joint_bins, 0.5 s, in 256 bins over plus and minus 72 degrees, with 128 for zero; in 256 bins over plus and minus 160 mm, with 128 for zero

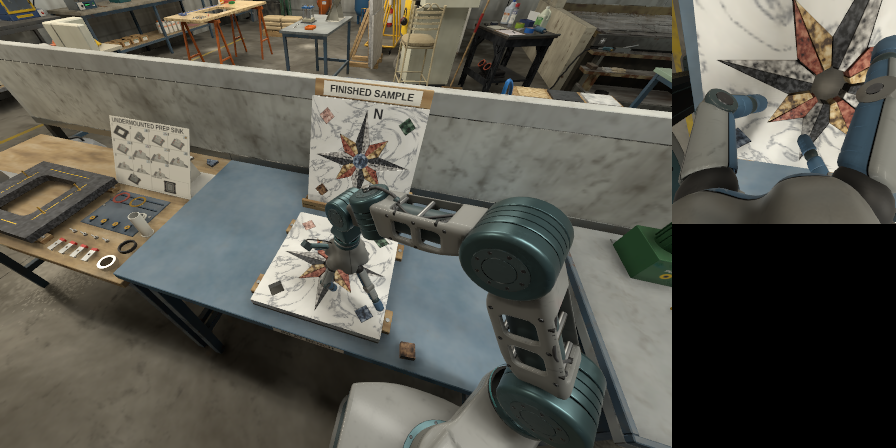R joints 36 -100 28 93 2 59 94, 386 278 71, 1 0 -100, 85 -52 1, 65, tips 0 -43 157, 124 0 138, 0 42 158, -124 0 138. Torso joints 560. Base. Camera 16 188 692, 65 21 -73, 30 -95 0

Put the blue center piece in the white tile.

150 118 107 159 127 118 98 110 128 128 128 128 128 128 128 128 128 128 128 128 128 128 128 128
